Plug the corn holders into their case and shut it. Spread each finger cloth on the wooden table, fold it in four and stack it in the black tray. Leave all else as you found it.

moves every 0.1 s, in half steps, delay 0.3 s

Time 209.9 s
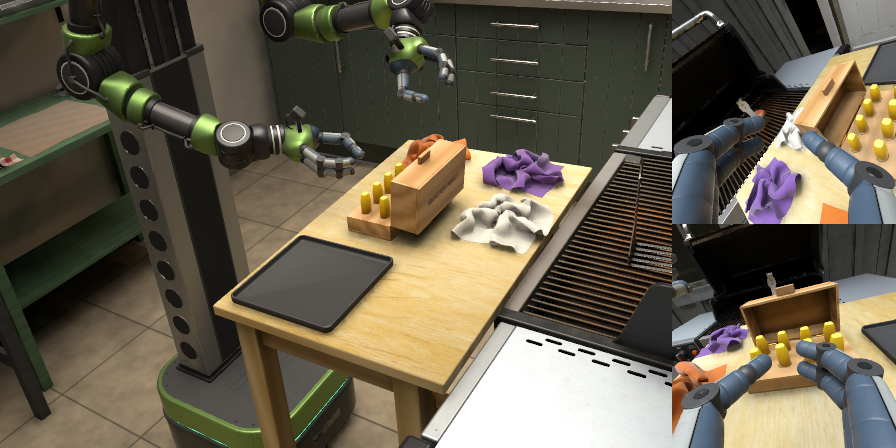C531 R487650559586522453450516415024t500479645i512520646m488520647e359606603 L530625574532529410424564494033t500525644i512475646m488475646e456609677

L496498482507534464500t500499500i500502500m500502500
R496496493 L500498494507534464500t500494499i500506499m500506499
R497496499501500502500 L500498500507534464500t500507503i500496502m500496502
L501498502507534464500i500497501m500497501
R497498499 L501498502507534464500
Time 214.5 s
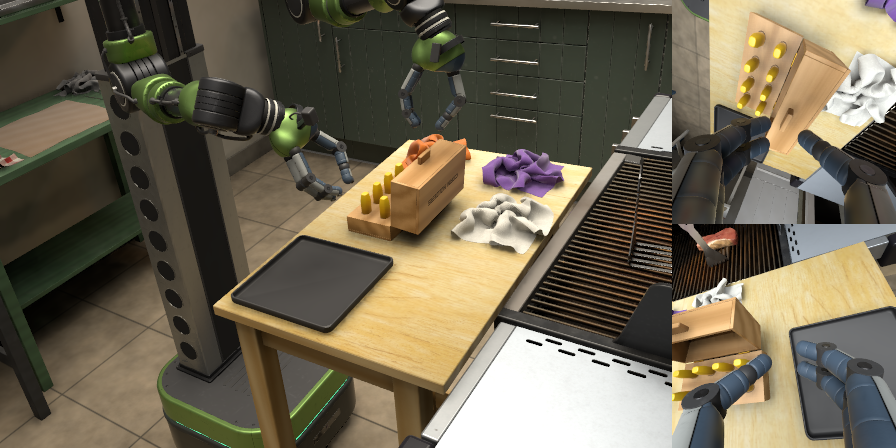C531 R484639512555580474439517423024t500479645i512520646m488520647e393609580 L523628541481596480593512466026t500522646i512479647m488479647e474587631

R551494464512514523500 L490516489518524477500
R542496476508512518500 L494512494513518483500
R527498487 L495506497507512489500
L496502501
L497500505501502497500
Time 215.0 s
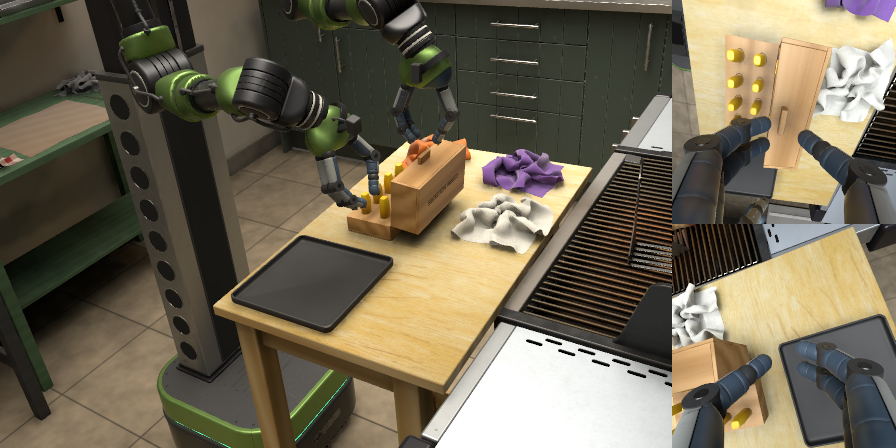C531 R494639501536591478430512430024t500479645i512520646m488520647e406604567 L522632537496600496586501449026t500523646i512479647m488479647e472584626

R499496503500500500500 L499498504
hold
hold
R501498502 L499508504t500497499i500502499m500502499
L499516504t500487495i500509497m500509497
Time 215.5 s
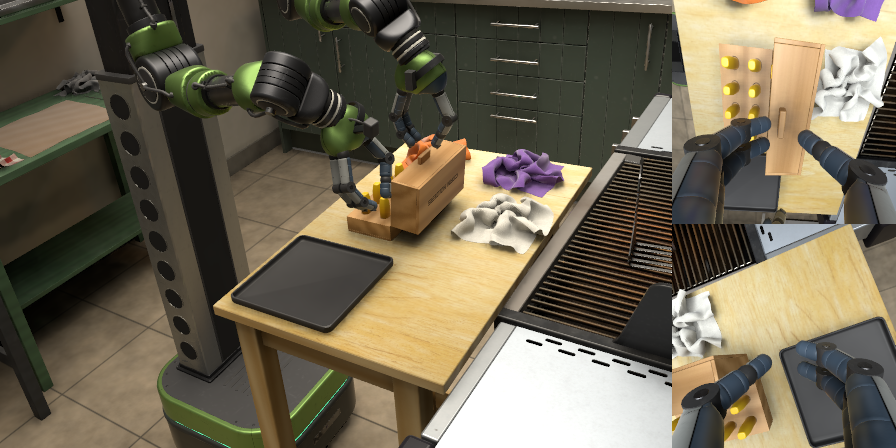C531 R497639499531593479427509432024t500479645i512520646m488520647e410601563 L521633536501600500584499445026t500522646i512479647m488479647e471584625

L497524505501500502500t500496499i500502500m500502500
L497526505t500488496i500509498m500509498
L497528505t500504503i500499502m500499502
L499526504501500502500t500496499i500504499m500504499
Lt500507503i500496502m500496502
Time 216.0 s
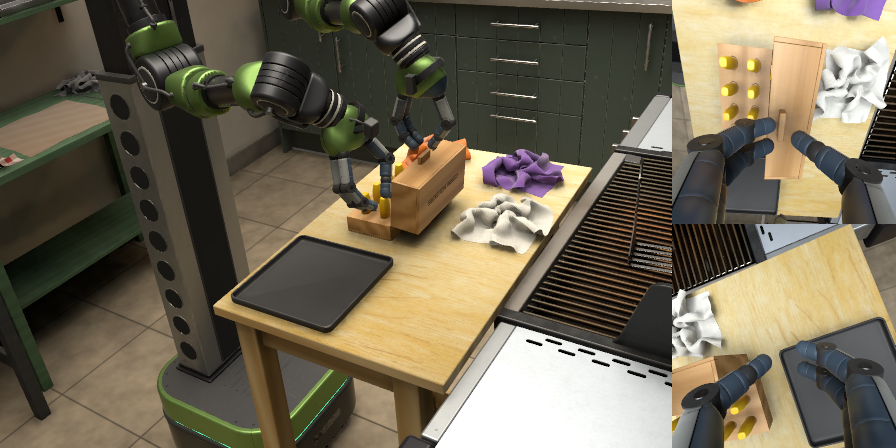C531 R497639499531593479427510432024t500479645i512520646m488520647e410601563 L521635536501600500584499445014t500515643i512484645m488484645e471584625

Li500497501m500497501
hold
hold
hold
hold
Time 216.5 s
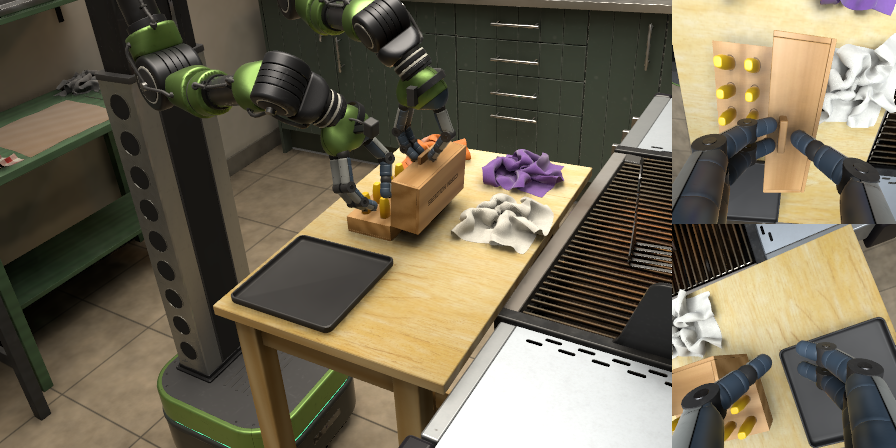C531 R497639499531593479427510432024t500479645i512520646m488520647e410601563 L521640536499600501584501445017t500518645i512483647m488483647e471584625

hold
L499498504
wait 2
Lt500498500i500501500m500501500
L499498504t500495498i500504499m500504499
Lt500498500i500501500m500501500
Lt500496499i500503499m500503499
Lt500499500i500502500m500502500
Lt500498500
Lt500500501
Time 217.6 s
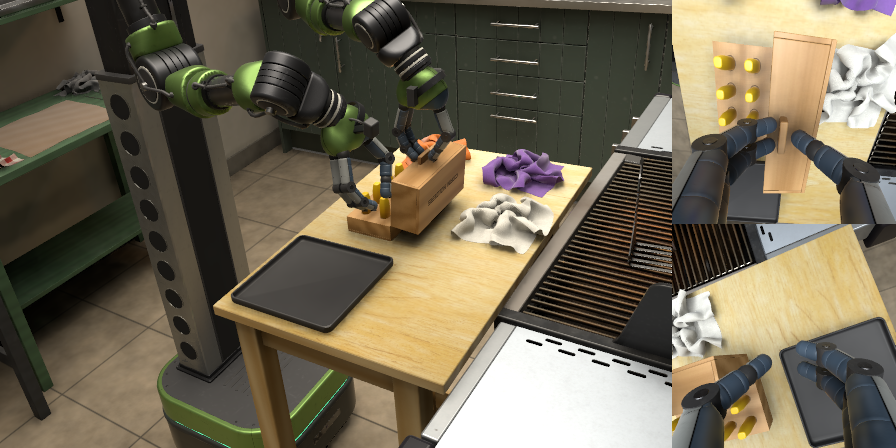C531 R497639499531593479427510432024t500479645i512520646m488520647e410601563 L521640537499600501584501445011t500514645i512486646m488486646e471584625

Lt500498500i500501500m500501500
Lt500501500
Lt500501500
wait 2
L494498508496500495500
L485496513492500488500
L475494519487500479500
L466492524483500474500
L461496528480500471500t500499500
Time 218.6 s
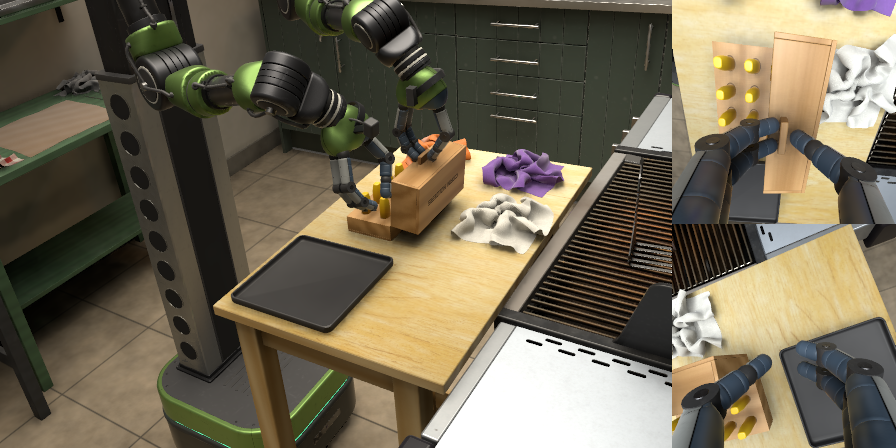C531 R497639499531593479427510432024t500479645i512520646m488520647e410601563 L521640537501600500584499445010t500515645i512487646m488487646e471584626

L459498530479500469500
L459502530479500469500
L459506530479500469500
L461508528479500469500t500499500
L461512528479500469500
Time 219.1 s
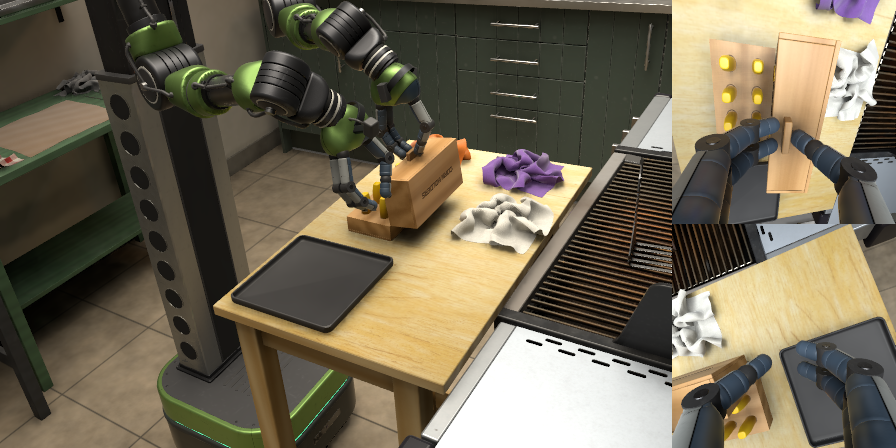C531 R497639499531593479427510432024t500479645i512520646m488520647e410601563 L514639541520597487581476447011t500515646i512487646m488487646e461596638

L463514527479500469500
L463518527479500469500
L463520527479500469500
L464522525479500469500
L466526524479500467500
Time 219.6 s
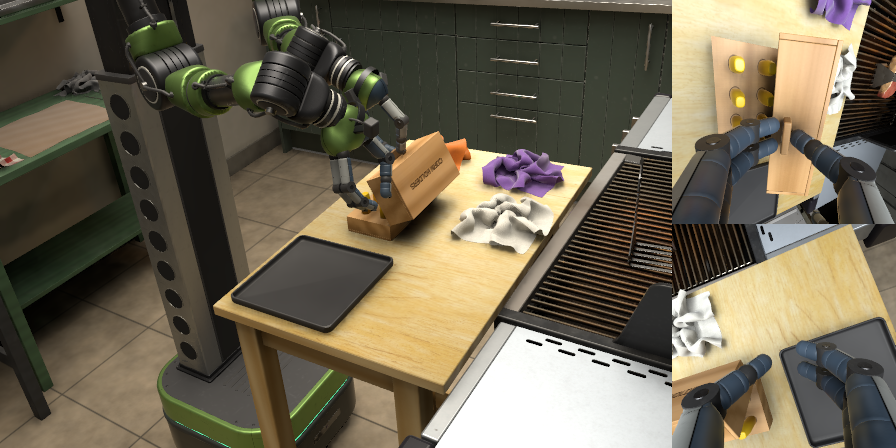C531 R497639499531593479427510432024t500479645i512520646m488520647e410601563 L506641547542586472572449453010t500514646i512487646m488487646e451605655

L468528523479500467500
L470532523479500469500
L471534520479500469500
L473536519479500469500
L476538516479500469500t500501500
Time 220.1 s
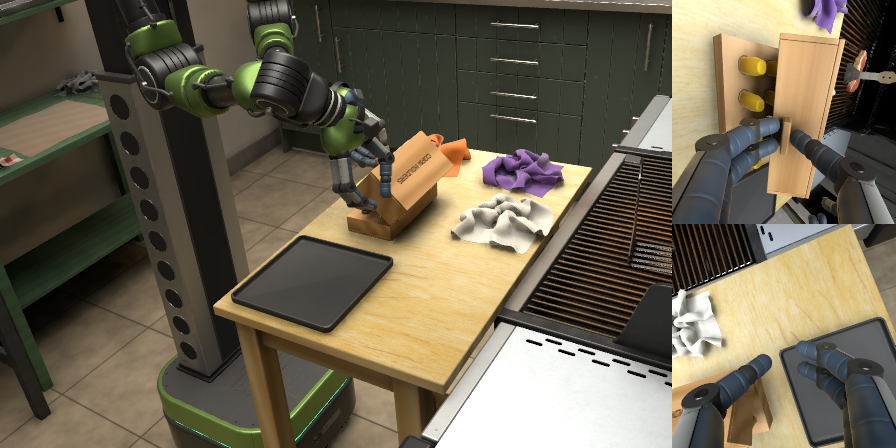C531 R497639499531593479427510432024t500479645i512520646m488520647e410601563 L500646551561569461558428462010t500514646i512487646m488487646e446608665

L480540515479500469500
L482540514481500468500
L487536511482500472500
L490530508486500477500
L494526506488500483500
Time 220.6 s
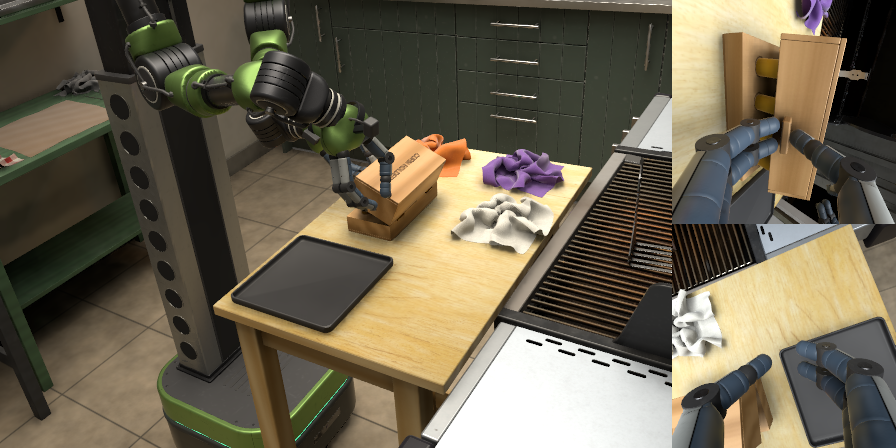C531 R497639499531593479427510432024t500479645i512520646m488520647e410601563 L495653554573550453542413473010t500514645i512487646m488487646e445608666

L496524506489500485500
L497522505491500486500
L499522503491500486500
L501522502491498486500
L501518502492498488500t500502501
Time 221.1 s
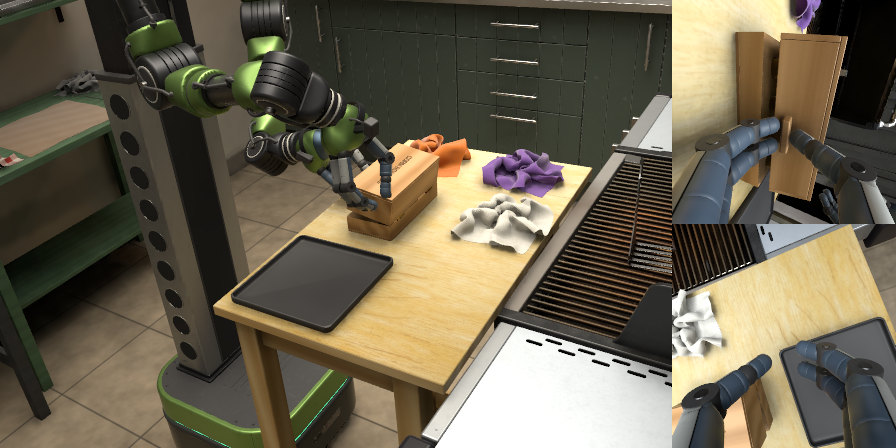C531 R497639499531593479427510432024t500479645i512520646m488520647e410601563 L493659555579533448527406482010t500514645i512487646m488487646e444606658

L501510502495498491500
hold
hold
hold
hold
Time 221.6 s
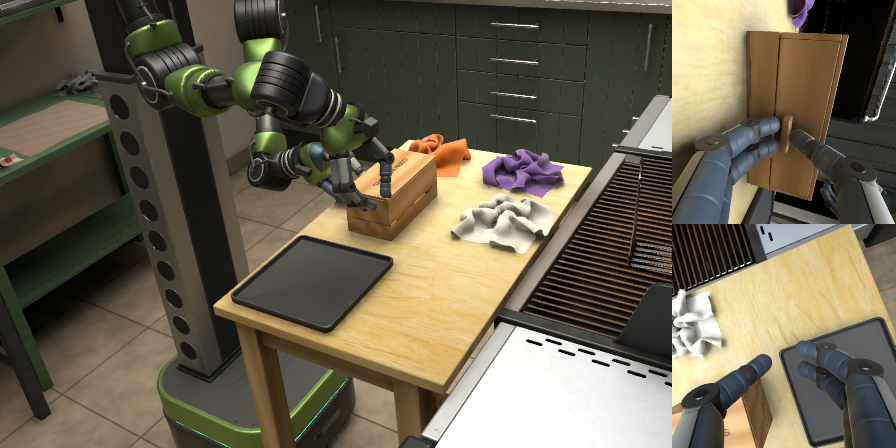C531 R497639499531593479427510432024t500479645i512520646m488520647e410601563 L492663556581523446519403487010t500514645i512487646m488487646e444600642

hold
L506494500t500496500i500504500m500504500
L510492499
Lt500496500i500504500m500504500
L508496499t500499499i500502499m500501499
Lt500495497i500505497m500505497
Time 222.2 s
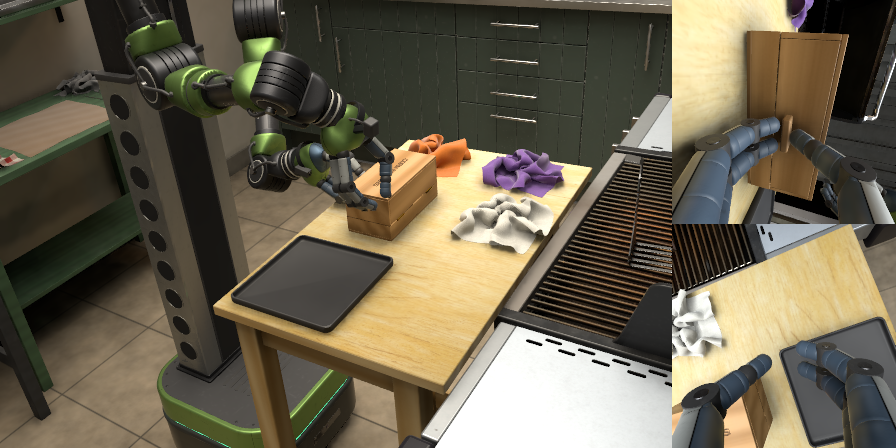C531 R497639499531593479427510432024t500479645i512520646m488520647e410601563 L492663556581522446518403487008t500513645i512488646m488488646e444598640

Lt500490495i500509496m500509496
Lt500489495i500509496
Lt500490496
hold
R499498504
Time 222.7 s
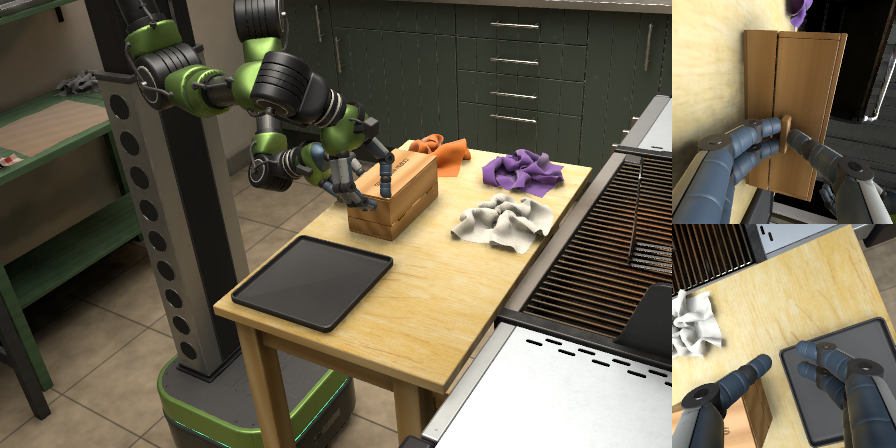C531 R497639499531593479427510432024t500479645i512520646m488520647e410601563 L493662555581522446518403487004t500510644i512489646m488490646e444599640

Lm500509497
hold
L497496505
L491496511
L482496516
L475498521
L470498525
L470498525
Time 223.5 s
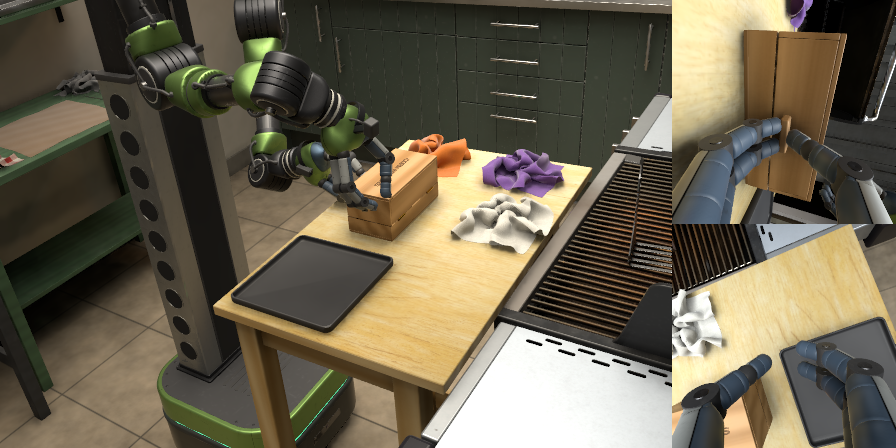C531 R497639499531593479427510432024t500479645i512520646m488520647e410601563 L493662555582522447519403487003t500510644i512490646m488490646e444599642

L470498523
L471498522
L477498518
hold
hold
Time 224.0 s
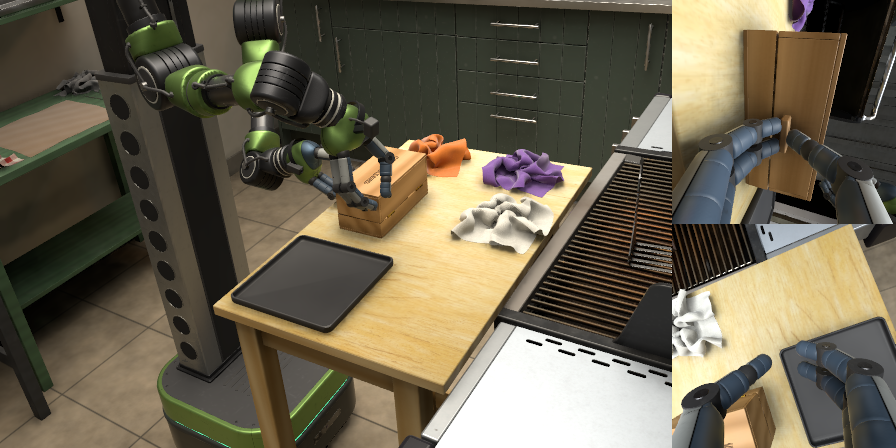C531 R497639499531593479427510432024t500479645i512520646m488520647e410601563 L488662559582523447519403487003t500510644i512490646m488490646e442603649

hold
hold
L494500506
L490502509
hold
hold
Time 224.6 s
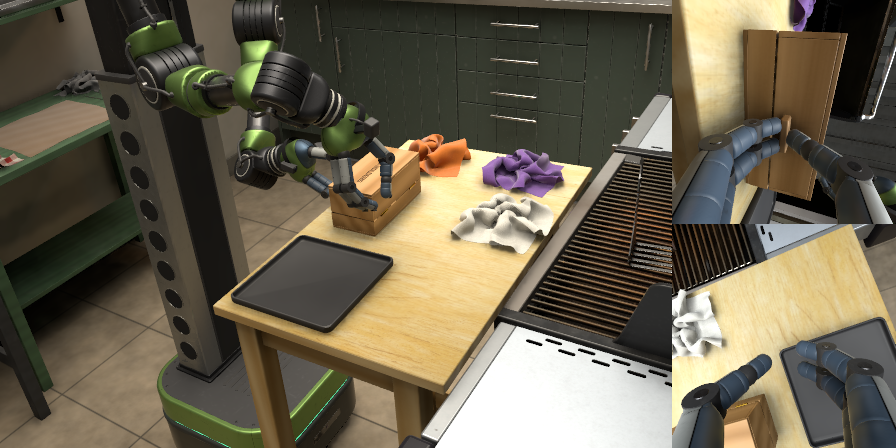C531 R497639499531593479427510432024t500479645i512520646m488520647e410601563 L485662561582523447519403487003t500510644i512490646m488490646e441604652

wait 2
Rt500497501i500503501m500503500 Lt500495498i500504498m500505498
Lt500499500i500500501m500500501
Lt500501500i500498500m500498500
Ri500501500 Lt500503500i500497500m500497500
Lt500504499i500496499m500496499
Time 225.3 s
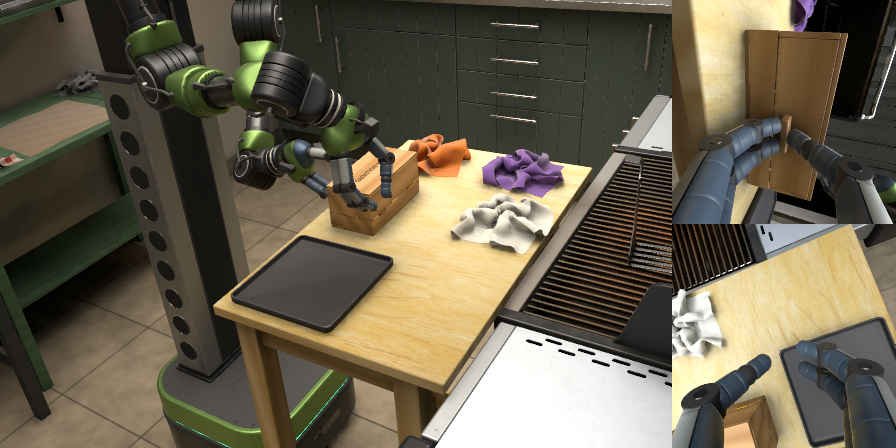C531 R497639499531593479427510432027t500477646i512522647m488522647e410601563 L484663561582522447519403487005t500511645i512489646m488489647e441604652

Lt500508500i500492500m500492500
Lt500510500i500490500m500490500
Lt500509501m500491500
hold
Lt500505501
